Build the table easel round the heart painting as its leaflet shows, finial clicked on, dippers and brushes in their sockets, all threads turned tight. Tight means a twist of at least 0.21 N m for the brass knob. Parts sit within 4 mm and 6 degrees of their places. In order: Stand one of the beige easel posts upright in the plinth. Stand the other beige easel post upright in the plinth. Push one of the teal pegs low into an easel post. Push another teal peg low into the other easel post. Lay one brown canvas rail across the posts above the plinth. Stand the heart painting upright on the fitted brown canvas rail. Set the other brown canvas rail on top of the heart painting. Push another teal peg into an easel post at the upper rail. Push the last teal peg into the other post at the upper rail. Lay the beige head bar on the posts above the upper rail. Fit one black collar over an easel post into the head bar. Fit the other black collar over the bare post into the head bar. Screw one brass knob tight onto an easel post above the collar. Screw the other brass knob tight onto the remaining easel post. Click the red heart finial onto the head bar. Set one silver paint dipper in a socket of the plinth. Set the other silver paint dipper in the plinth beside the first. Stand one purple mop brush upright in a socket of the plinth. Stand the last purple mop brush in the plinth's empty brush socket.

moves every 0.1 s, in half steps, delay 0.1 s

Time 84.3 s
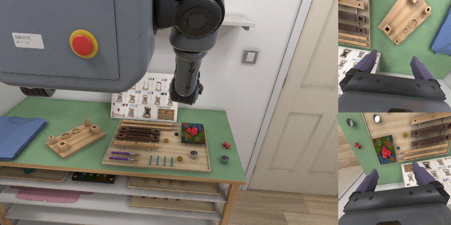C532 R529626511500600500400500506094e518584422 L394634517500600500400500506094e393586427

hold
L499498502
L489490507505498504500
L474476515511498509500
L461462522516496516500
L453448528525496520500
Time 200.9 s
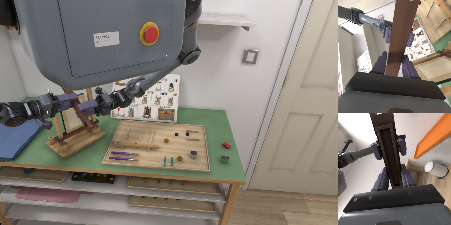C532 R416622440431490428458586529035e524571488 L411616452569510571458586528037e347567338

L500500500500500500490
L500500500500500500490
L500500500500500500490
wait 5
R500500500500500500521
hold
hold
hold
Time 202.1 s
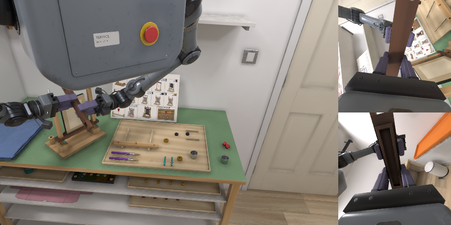C532 R416622440431490428458586528042e524571488 L411616452569510571458586528035e347567338

L500500500
hold
R506500505
R517502517
R532506534
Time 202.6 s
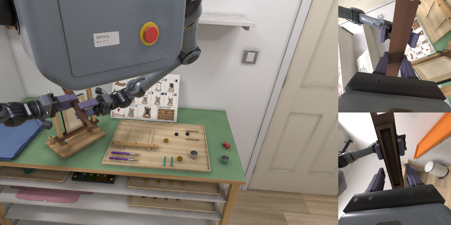C532 R416622441431490428458586528056e524570489 L411616452569510571458586528035e347567338

R547508550
R547506550
R536504538
R521504522
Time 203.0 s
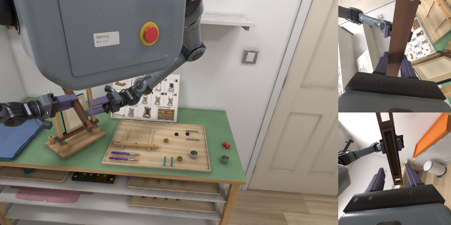C532 R425624450431491428458586529056e529567490 L411616452569510571458586528035e347567338

R508502509
hold
hold
B500498498
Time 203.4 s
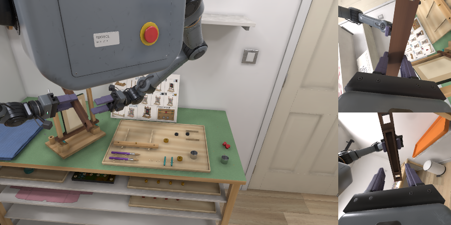C532 R428624453431490428458586529056e530566491 L411616452569510571458586528035e347567338

B501492493
B501484487
B501476480
B501469473
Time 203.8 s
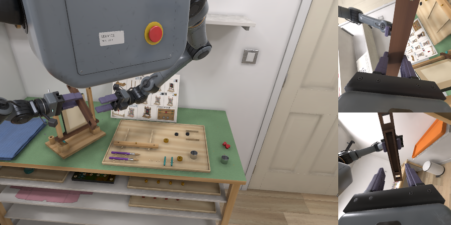C532 R433624457429490430459586530056e535566492 L416616456571510569459586530035e349567342

B501462467
B501455461
B502448456
B502443452
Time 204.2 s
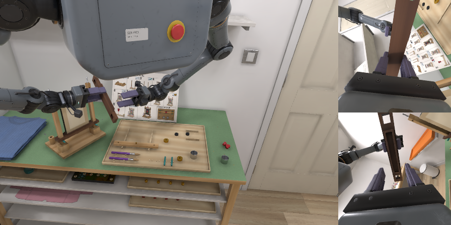C532 R456624472422490438463586534056e559566495 L439616473579510561463586534035e358567365

B501440448
B500436445
B501433442
B501432441
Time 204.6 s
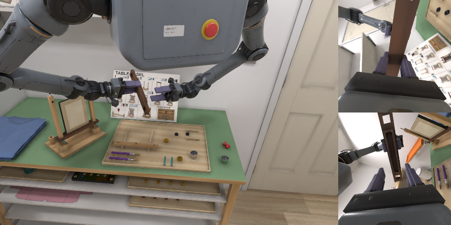C532 R494624489413490452469586540056e597566495 L477616493588510547469586540035e379567399

B501432441
B500432441
B500433442
B501435444
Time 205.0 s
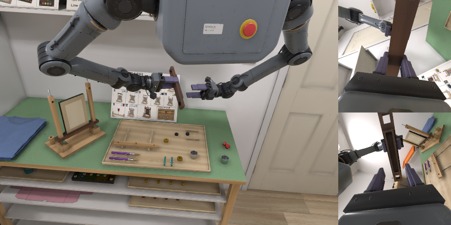C532 R538624501405490469477586545056e641566487 L522616508595510530477586545035e408567433

B501438447
B501443451
B501448455
B502453459
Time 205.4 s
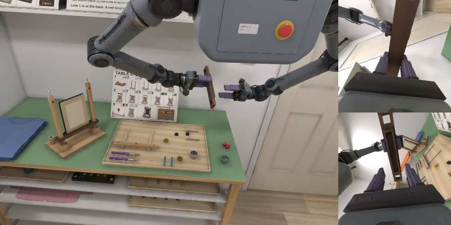C532 R578624504402491485484586548056e678566474 L564616514598510515484586548035e440567459

B502459465
B501467471
B501474477
B501482484
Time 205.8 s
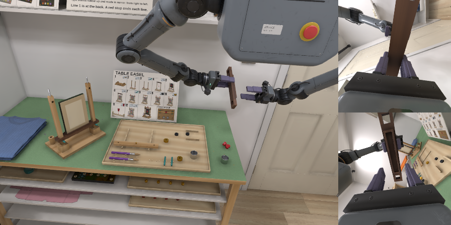C532 R603624503401491495489586549056e702566461 L590616514599510504489586549035e463567474

B501490491
hold
hold
hold
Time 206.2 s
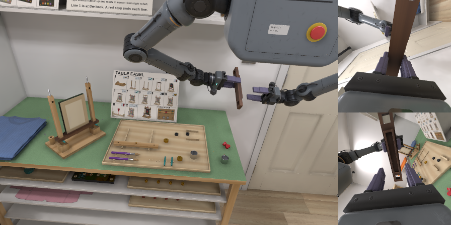C532 R609624503400490497490586550056e708566457 L596616514599510502490586550035e470567477

hold
hold
hold
L484494500500500503500
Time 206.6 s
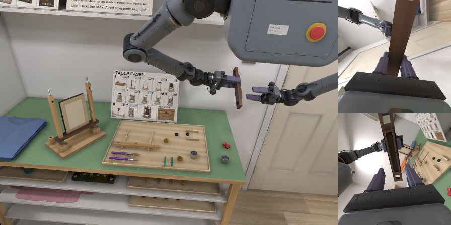C532 R609624503401490497490586550056e708566457 L596616514599510502490586550035e470567477

L466488500501500508500
L441478503501500514500
L422468503500500518500
L407466503501502521500
